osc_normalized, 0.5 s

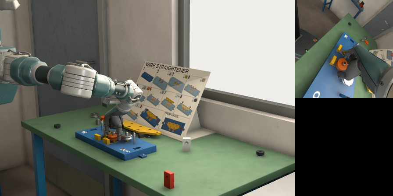R 364 -334 51, 2 0 -100, 14 99 0, 34, tips 15 12 124, 15 81 125, 7 43 70, -10 40 61, -22 40 54. Base. Camera -767 -1571 602, 71 66 -23, 68 -74 -2

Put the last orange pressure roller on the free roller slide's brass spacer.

[0.167, 0.222, 0.350, 0.003, 0.001, -0.079, 0.25, -0.001, -0.008, 0.000, 0.000, 0.010, 0.000, 0.000, 0.003, 0.012, 0.000, -0.001, 0.024, 0.006, -0.009, 0.029, 0.000, 0.000, 0.000]
